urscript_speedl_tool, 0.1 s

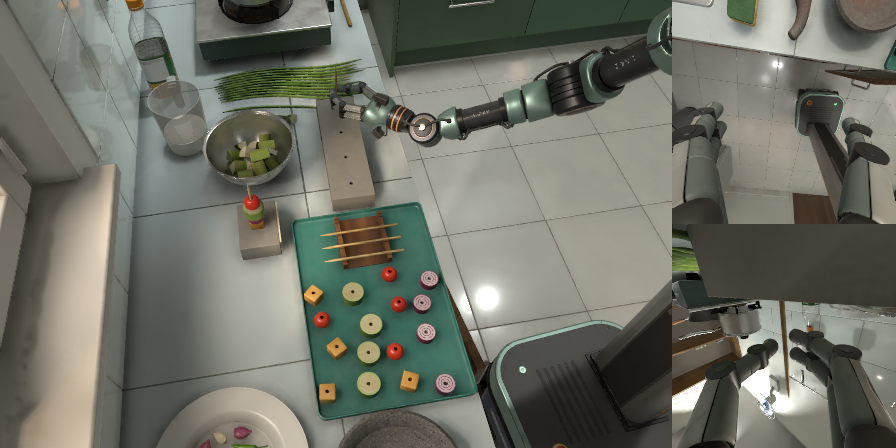R -20 913 1005, -84 -1 54, -54 0 -84, 12, tips 0 -15 146, 12 14 147, -12 14 147. L 361 736 28, 0 100 0, -25 0 97, 126, tips 0 75 145, 12 -74 147, -12 -74 147. Base. Camera 1014, -2 82 57, 100 3 0

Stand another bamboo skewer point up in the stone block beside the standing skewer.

speedl(in_tool([0.000, 0.000, 0.000, 0.00, 0.00, 0.00]), a=5) # right
rq_move(228) # right
set_thumb([0.000, 0.000, 0.000]) # right
set_index([0.000, 0.000, 0.000]) # right
set_middle([0.000, 0.000, 0.000]) # right
speedl(in_tool([0.000, 0.000, 0.000, 0.00, 0.00, 0.00]), a=5) # left
rq_move(0) # left
set_thumb([0.000, 0.000, 0.000]) # left
set_index([0.000, 0.000, 0.000]) # left
set_middle([0.000, 0.000, 0.000]) # left
set_base([0.000, 0.000, 0.00])
